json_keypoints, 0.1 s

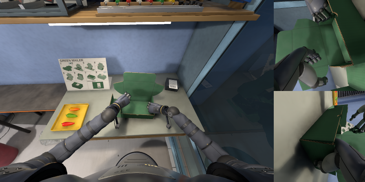R 507 -126 32, 67 -3 -74, 1 100 -2, 3, tips 16 35 124, 20 54 125, 3 54 125, -13 52 122, -28 62 109. L 517 106 146, 77 31 -56, -40 91 -4, 55, tips 15 -12 124, 21 -82 125, 4 -82 125, -12 -82 122, -28 -85 109. Base. Head 0 50. Camera 127 -2 704, 64 0 -77, 0 -100 0
{"right": {"points": [426.3, -122.5, 120.7, 506.6, -137.3, 32.0, 507.0, -113.9, 31.4], "thumb": [15.7, 35.4, 124.0], "index": [20.3, 53.8, 125.1], "middle": [3.0, 53.6, 124.7], "ring": [-12.8, 52.5, 122.1], "little": [-27.9, 62.4, 108.6]}, "left": {"points": [424.4, 68.8, 212.8, 501.5, 140.8, 144.4, 531.9, 72.1, 147.6], "thumb": [14.9, -11.9, 124.2], "index": [21.2, -81.9, 125.3], "middle": [3.8, -82.3, 124.9], "ring": [-12.2, -82.3, 121.8], "little": [-27.8, -85.0, 109.5]}, "base": [0.0, 0.0, 0.000], "head": [-0.001, 0.874]}

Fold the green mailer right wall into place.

{"right": {"points": [423.4, -121.0, 121.5, 503.9, -133.5, 32.9, 503.9, -113.5, 32.3], "thumb": [18.7, 70.3, 106.0], "index": [19.4, 35.2, 116.1], "middle": [4.1, 45.4, 120.7], "ring": [-11.7, 46.3, 119.4], "little": [-27.7, 62.9, 108.5]}, "left": {"points": [423.9, 96.0, 228.1, 492.7, 173.9, 144.6, 531.8, 65.3, 156.2], "thumb": [14.9, 11.1, 123.2], "index": [21.2, -105.9, 124.3], "middle": [3.8, -105.3, 124.9], "ring": [-12.2, -107.3, 121.8], "little": [-27.8, -104.0, 102.5]}}
